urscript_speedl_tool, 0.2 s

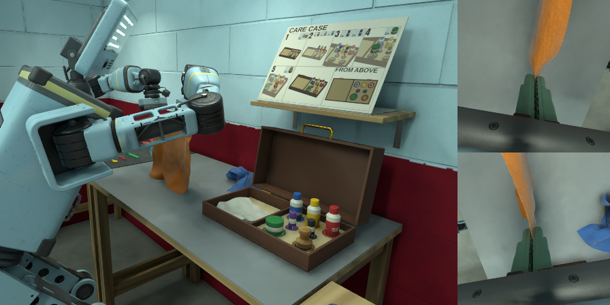R -144 235 1217, -13 98 13, 74 1 67, 2. L -304 254 1386, 12 98 -13, -74 0 -68, 2. Base. Camera 477, 1 25 97, 100 -3 0

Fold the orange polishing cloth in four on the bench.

speedl(in_tool([-0.006, 0.072, 0.047, 0.00, 0.00, 0.00]), a=5) # right
rq_move(254) # right
speedl(in_tool([-0.008, -0.081, 0.049, 0.00, 0.00, 0.00]), a=5) # left
rq_move(254) # left
set_base([0.000, 0.000, 0.00])
